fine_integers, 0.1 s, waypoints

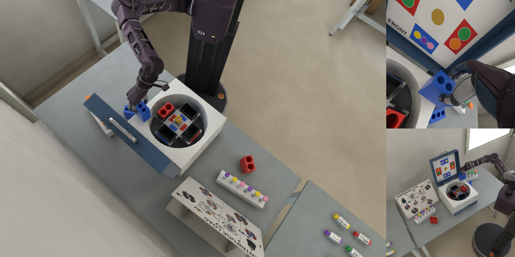R 599 -151 1034, -1 -1 -100, 89 -45 0, 37, tips 14 12 104, 20 62 105, 6 62 105, -8 36 47, -18 35 43. Base. Camera 997 127 1932, -39 -4 -92, -31 95 10
59912,-15058,103395,26703,16495,-165,3687,1403,1221,10426,2001,6173,10523,579,6161,10505,-812,3565,4694,-1838,3537,4263,0,0,0

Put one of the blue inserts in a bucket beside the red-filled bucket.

60973,-9309,103122,26841,16314,-93,2237,1576,3612,9844,1865,4900,10230,521,4991,10118,-823,3490,4753,-1812,3540,4258,10,-9,1
